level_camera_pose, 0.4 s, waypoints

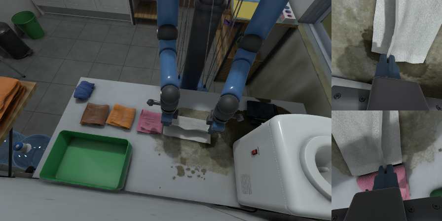R 22 723 298, -3 99 -13, -18 -13 -98, 3. L 243 722 256, -2 99 -13, 18 14 97, 3. Base. Camera 1540, 2 89 46, 100 -2 0
R505681325497599487482487402003 L561680314498599487518514597003 B500500500

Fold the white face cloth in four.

R505687321497599487482487402000 L560687311498599486518514597000
